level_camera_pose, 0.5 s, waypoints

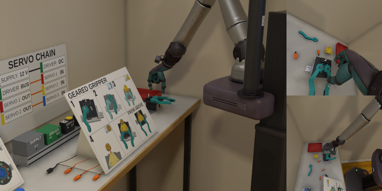R 62 548 1861, 1 100 0, -71 1 70, 40, tips 15 9 124, 15 85 126, 6 43 74, -10 40 66, -22 39 60. Base. Camera 650, 0 30 95, 100 1 0
R515637715501600500429501570040t500500500i500500500m500500500r500500500l500500500 B500500500

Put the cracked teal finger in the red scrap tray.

R516638715501600500429501570022t500513500i500488500m500501499l500500499
